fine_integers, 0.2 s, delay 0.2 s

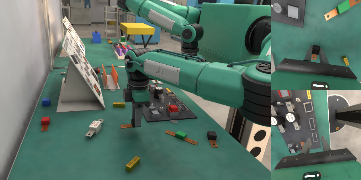R 266 13 908, -1 -1 -100, -100 0 1, 38. L 521 192 851, 0 0 -100, -4 100 0, 25. Base. Camera 693 830 1229, -23 -90 -38, -97 23 4
26569,1282,90841,22095,-22200,15,3776,52088,19203,85137,-656,31402,51,2475,0,0,0

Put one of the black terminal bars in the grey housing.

26583,1276,90855,22097,-22202,14,3776,48790,16193,87279,7789,30410,6,0,18,-10,-2
